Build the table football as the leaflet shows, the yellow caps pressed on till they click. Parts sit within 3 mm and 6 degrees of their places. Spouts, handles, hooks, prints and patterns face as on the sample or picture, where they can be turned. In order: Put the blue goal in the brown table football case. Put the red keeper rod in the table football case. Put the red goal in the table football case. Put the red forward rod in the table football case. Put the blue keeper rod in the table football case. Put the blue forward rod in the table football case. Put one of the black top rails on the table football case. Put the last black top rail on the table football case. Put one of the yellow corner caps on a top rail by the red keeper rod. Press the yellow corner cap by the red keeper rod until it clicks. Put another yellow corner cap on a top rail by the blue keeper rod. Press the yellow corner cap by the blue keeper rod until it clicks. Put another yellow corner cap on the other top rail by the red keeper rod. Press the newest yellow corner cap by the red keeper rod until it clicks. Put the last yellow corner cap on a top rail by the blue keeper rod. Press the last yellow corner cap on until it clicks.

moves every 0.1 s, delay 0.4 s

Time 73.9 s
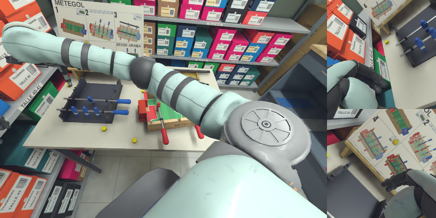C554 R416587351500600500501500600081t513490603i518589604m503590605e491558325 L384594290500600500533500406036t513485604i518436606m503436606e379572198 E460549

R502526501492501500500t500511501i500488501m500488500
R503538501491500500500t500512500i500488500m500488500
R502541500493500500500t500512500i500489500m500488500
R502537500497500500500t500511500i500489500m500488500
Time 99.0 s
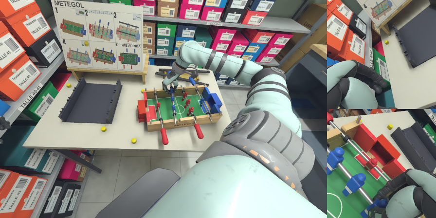C554 R517611359527596502405527483007t514528604i517549605m501547604e589562328 L383594290500600499533500406036t513485604i518436606m503436606e379572198 E460549

R500499499498497500500
R500500498497495501500
R500501498496493501500
R500501498496493500500
R500500498497494500500t500534481i499476487m504487493
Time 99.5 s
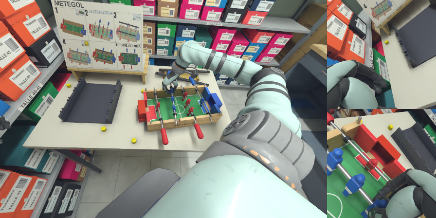C554 R517611359527596501406526480007t513528604i517549605m500547604e589563328 L383594290500600500533500406036t513485604i518436606m503436606e379572198 E460549

hold
R500498499499499500500
hold
hold
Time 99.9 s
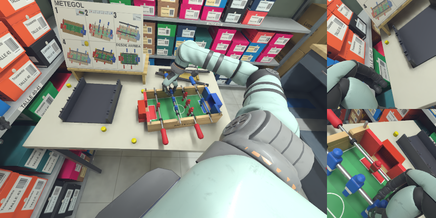C554 R517613359526597499408524470007t513528604i517549605m500547604e587565329 L383594290500600499533500406036t513485604i518436606m503436606e379572198 E460549

R500500498501503499500
R500503497502505499500
R500505497503505499500
R500506498502504499500m504485492
